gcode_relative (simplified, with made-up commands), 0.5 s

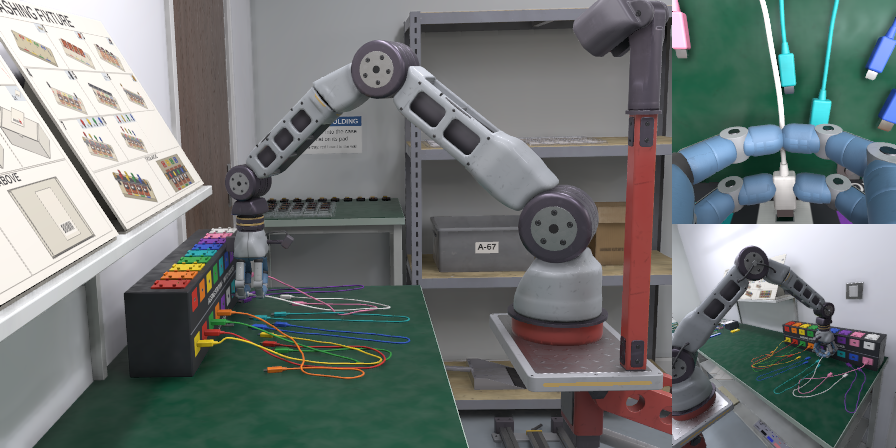R 866 -248 40, 0 0 -100, 2 100 0, 0, tips 19 -7 130, 18 5 131, -18 13 129, -18 -14 130. Base. Camera 656 1373 476, 2 -99 -17, -100 -1 -2

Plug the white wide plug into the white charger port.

G91 G1 X15.5 Y-0.2 Z-0.4
